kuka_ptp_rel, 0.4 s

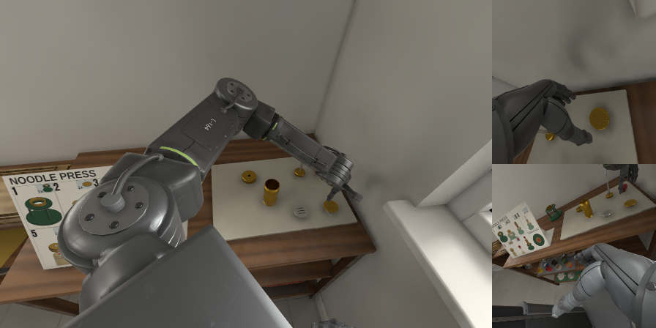R joints 8 47 -41 136 83 -67 40, 204 -29 1015, -79 44 -42, 60 70 -38, 81, tips 13 -10 103, 18 89 104, 3 89 105, -11 90 102, -24 88 86. L joints 85 39 -116 94 41 -52 87, 583 181 936, -1 0 -100, -100 -9 1, 66, tips 12 0 105, 18 -79 106, 3 -79 105, -10 -79 102, -23 -79 90. Torso joints 830. Base. Head 50 47. Camera 104 61 1500, 43 52 -73, 77 -64 0

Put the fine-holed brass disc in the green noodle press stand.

R: PTP_REL {A1 -0.12, A2 0.00, A3 -0.06, A4 -0.13, A5 -0.07, A6 0.08, A7 -0.20}
L: PTP_REL {A1 -3.41, A2 -2.49, A3 0.36, A4 -4.58, A5 -1.64, A6 1.89, A7 1.03}
SET_torso({t1 1.1})
